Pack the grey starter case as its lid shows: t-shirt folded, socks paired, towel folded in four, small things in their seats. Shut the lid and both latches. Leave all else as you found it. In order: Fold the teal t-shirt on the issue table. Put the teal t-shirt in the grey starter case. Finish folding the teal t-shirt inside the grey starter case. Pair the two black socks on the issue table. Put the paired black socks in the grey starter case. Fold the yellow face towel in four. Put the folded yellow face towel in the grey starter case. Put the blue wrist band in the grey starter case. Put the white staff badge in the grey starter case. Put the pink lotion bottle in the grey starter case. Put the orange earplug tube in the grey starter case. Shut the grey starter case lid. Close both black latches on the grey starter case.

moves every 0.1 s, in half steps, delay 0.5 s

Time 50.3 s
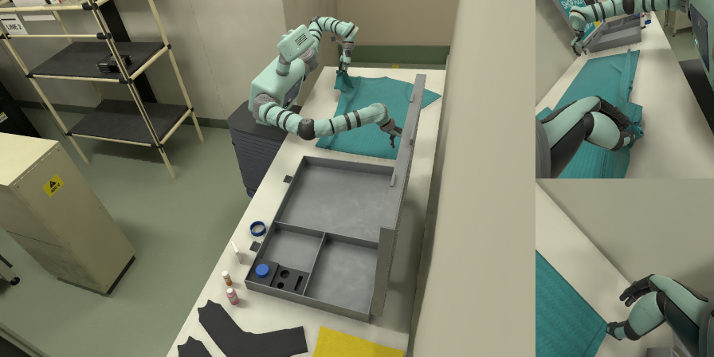C543 R596777569500600500593500462039t513514604i518565605m503565605e499739572 L552761722457589516483474595002t513466603i518451605m504452605e532725800

hold
hold
hold
hold
hold
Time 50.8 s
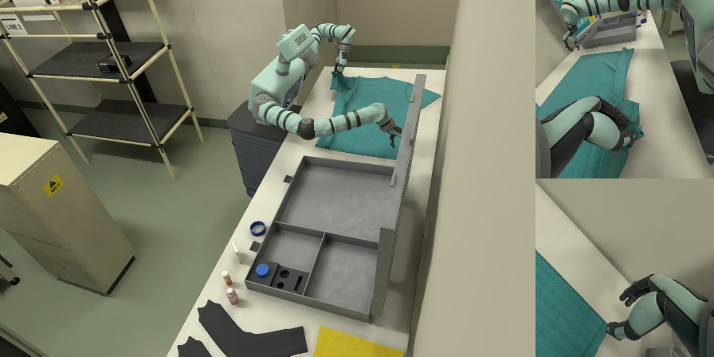C543 R595777569500600500593500462039t513514604i518565605m503565605e499738572 L548763725454587519485471595002t513466603i518451605m504452605e532736802

L509492495499500497500
L520486489497500492500
L531482482495500487500
L541480478495500485500
L544484477495500487500
L546490478496500490500
L547496476497500492500
L547502476499500493500
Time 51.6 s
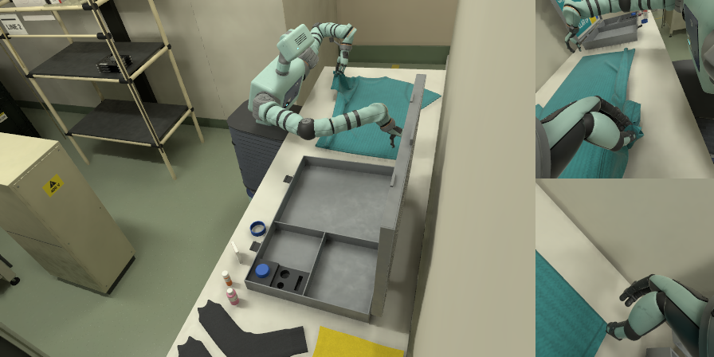C543 R595777569500600500593500462039t513514604i518565605m503565605e499738572 L550762723456588518484473595002t513466603i518451605m504452605e534735801

L546510478498500495500
L544516477498498495500
L543520479
L541524480499500497500
L541526480499500497500
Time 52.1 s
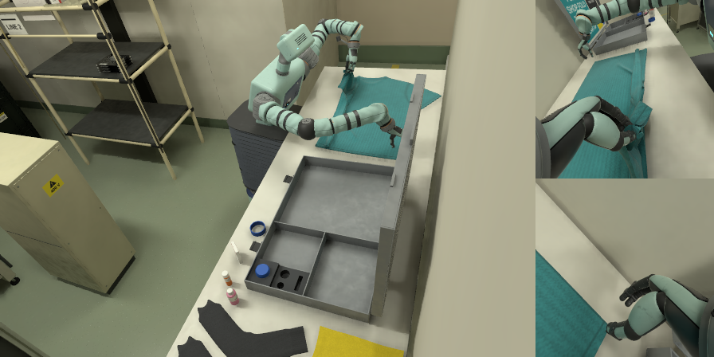C543 R596777569500600500593500462039t513514604i518565605m503565605e499738572 L562760717465592515482478596002t513466603i518451605m504452605e543729797

L541528480
L537532478
L534536481
L533538483
L528538483
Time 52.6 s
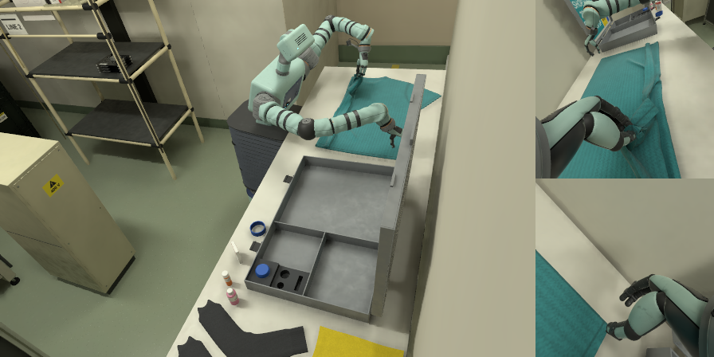C543 R596777569500600500593500462039t513514604i518565605m503565605e499738572 L576765710467594513482480596002t513466603i518451605m504452605e551723791

L520532489
L511522494
L505510498
hold
hold
